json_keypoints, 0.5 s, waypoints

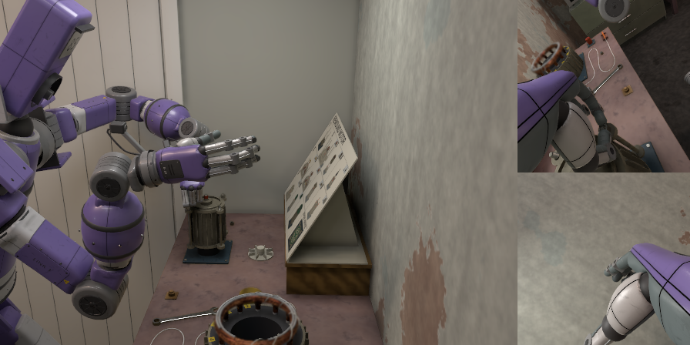R 545 -237 490, 83 53 17, 52 -85 10, 96, tips 15 -12 123, 21 106 124, 4 106 125, -13 107 122. L 433 188 162, 0 0 -100, 2 100 0, 2, tips 18 -34 106, 20 -57 108, 7 -45 63, -10 -44 55. Base. Camera 525 -1099 747, 7 93 -35, 100 -8 0
{"right": {"points": [444.8, -300.3, 468.6, 514.6, -187.8, 484.0, 574.6, -286.5, 495.2], "thumb": [15.0, -12.1, 123.1], "index": [21.1, 105.7, 124.2], "middle": [4.0, 106.3, 125.3], "ring": [-12.5, 106.7, 121.6]}, "left": {"points": [432.9, 187.4, 282.0, 433.0, 198.5, 162.1, 432.6, 176.9, 162.0], "thumb": [17.9, -34.1, 106.3], "index": [19.8, -56.7, 108.4], "middle": [6.6, -44.5, 63.0], "ring": [-9.9, -43.5, 55.5]}, "base": [0.0, 0.0, 0.000]}

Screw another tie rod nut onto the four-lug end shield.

{"right": {"points": [445.0, -300.6, 467.9, 514.7, -188.1, 483.4, 574.8, -286.7, 494.9], "thumb": [14.9, -12.0, 123.1]}, "left": {"points": [430.3, 186.5, 282.0, 438.8, 190.8, 161.9, 421.0, 181.6, 162.0], "thumb": [18.6, -41.3, 103.0], "index": [20.7, -48.6, 103.8], "middle": [6.6, -44.6, 63.0], "ring": [-9.9, -43.6, 55.5]}}
